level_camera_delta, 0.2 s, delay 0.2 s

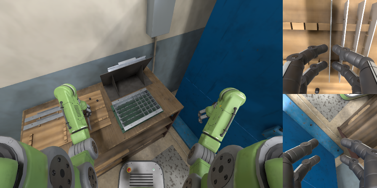R 419 662 287, 0 100 0, -97 0 22, 40, tips 18 -28 146, 18 28 147, -18 28 147, -18 -28 147. L -384 696 340, 0 100 0, -90 0 -44, 7, tips 19 12 146, 18 -11 147, -18 -11 146, -18 12 146. Base. Head 0 53. Camera 769, 0 80 60, 100 -1 0

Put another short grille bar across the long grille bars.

R500500500500500500501t500500500i500500500m500500500r500500500 L499529500500500500501t500500500i500500500m500500500r500500500 B500500500
